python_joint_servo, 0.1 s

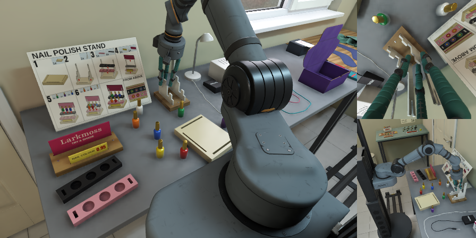R joints 32 -18 52 78 -9 47 -30, 679 -193 101, 17 0 -99, -1 100 0, 34. Torso joints 790. Base. Camera -16 258 582, 61 -47 -64, -56 -82 8
arm.servo_j([0.565, -0.321, 0.911, 1.359, -0.153, 0.822, -0.516])
arm.gripper.move(0.034)
torso.move(0.790)
base.move(0.000, 0.000, 0.000)

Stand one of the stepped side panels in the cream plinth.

arm.servo_j([0.567, -0.324, 0.945, 1.368, -0.134, 0.769, -0.505])
